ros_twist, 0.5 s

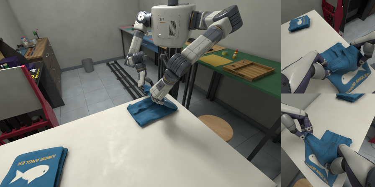R 530 66 895, -17 74 -65, 86 -21 -46, 2, tips 15 39 124, 21 55 125, 4 56 125, -12 50 122, -28 52 110. L 626 140 936, -45 -3 -89, -68 65 33, 0, tips 9 -39 125, 17 -51 126, 4 -54 127, -13 -47 122, -28 -49 109. Base. Camera 1155 333 1362, -70 -41 -58, -47 88 -5

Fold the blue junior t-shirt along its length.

right_twist: {linear: {x: -0.015, y: 0.088, z: 0.000}, angular: {x: 0.00, y: 0.00, z: 0.16}}
right_gripper: {position: 0.000}
right_thumb: {thumb_x: 0.000, thumb_y: 0.000, thumb_z: 0.000}
right_index: {index_x: 0.000, index_y: 0.000, index_z: 0.000}
right_middle: {middle_x: 0.000, middle_y: 0.000, middle_z: 0.000}
right_ring: {ring_x: 0.000, ring_y: 0.000, ring_z: 0.000}
right_little: {little_x: 0.000, little_y: 0.000, little_z: 0.000}
left_twist: {linear: {x: -0.029, y: 0.101, z: 0.000}, angular: {x: 0.00, y: 0.00, z: 0.17}}
left_gripper: {position: 0.000}
left_thumb: {thumb_x: 0.000, thumb_y: 0.000, thumb_z: 0.000}
left_index: {index_x: 0.000, index_y: 0.000, index_z: 0.000}
left_middle: {middle_x: 0.000, middle_y: 0.000, middle_z: 0.000}
left_ring: {ring_x: 0.000, ring_y: 0.000, ring_z: 0.000}
left_little: {little_x: 0.000, little_y: 0.000, little_z: 0.000}
cmd_vel: {linear: {x: 0.000, y: 0.000}, angular: {z: -0.166}}
